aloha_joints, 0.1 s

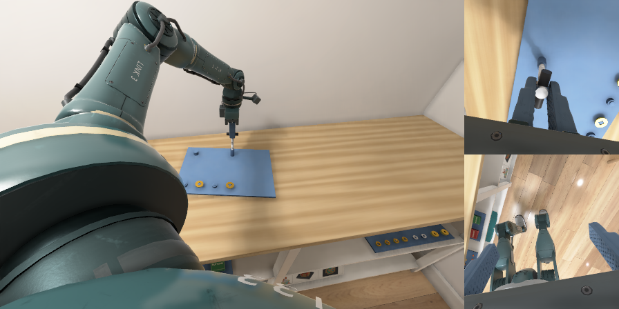R joints 135 46 -106 109 -55 97 -119, 372 -188 396, 0 0 -100, 0 -100 0, 110. L joints -62 133 18 66 -45 57 -53, 508 495 122, 0 0 -100, -72 -69 0, 15. Torso joints 401. Base. Head 46 42. Camera 87 60 556, 52 54 -67, 72 -69 0
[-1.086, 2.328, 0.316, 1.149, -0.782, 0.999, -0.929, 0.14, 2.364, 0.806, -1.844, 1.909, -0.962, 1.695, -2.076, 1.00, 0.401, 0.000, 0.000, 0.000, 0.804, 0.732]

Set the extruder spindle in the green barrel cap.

[-1.061, 2.327, 0.310, 1.158, -0.786, 1.012, -0.925, 0.00, 2.364, 0.807, -1.844, 1.911, -0.962, 1.695, -2.076, 1.00, 0.401, 0.000, 0.000, 0.000, 0.803, 0.732]
